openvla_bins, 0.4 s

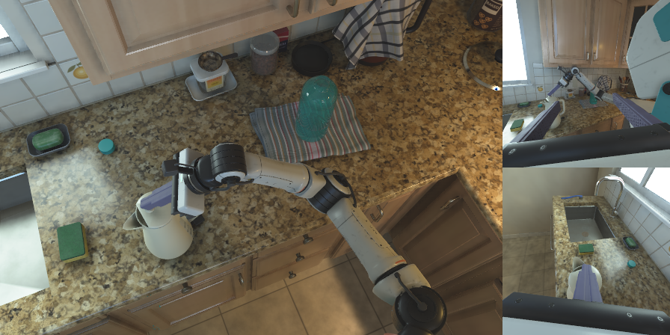R -225 79 935, -71 34 61, -4 -90 44, 0. L -1 401 603, 10 -84 53, 98 -1 -20, 128. Camera 1149, 1 -44 -90

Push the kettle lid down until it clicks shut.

127 131 135 128 128 128 0 128 128 128 128 128 128 255
